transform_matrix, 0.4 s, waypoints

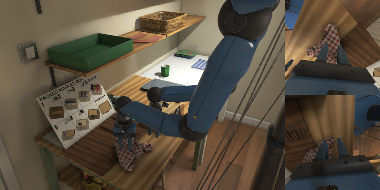R 414 -5 93, -1 0 -100, -100 1 1, 32. L 478 157 103, 0 0 -100, 88 48 0, 31. Base. Camera 6 806 815, 44 -75 -48, -86 -51 0
right matrix: -0.013 -1.000 -0.006 0.414 -1.000 0.013 0.000 -0.005 0.000 0.006 -1.000 0.093; gripper: 0.032
left matrix: -0.482 0.876 0.000 0.478 0.876 0.482 0.001 0.157 0.001 0.001 -1.000 0.103; gripper: 0.031
base: 0.000 0.000 0.000

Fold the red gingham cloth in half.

right matrix: -0.013 -1.000 -0.005 0.416 -1.000 0.013 0.002 0.000 -0.002 0.005 -1.000 0.092
left matrix: -0.025 1.000 0.001 0.439 1.000 0.025 -0.003 0.186 -0.003 0.001 -1.000 0.097
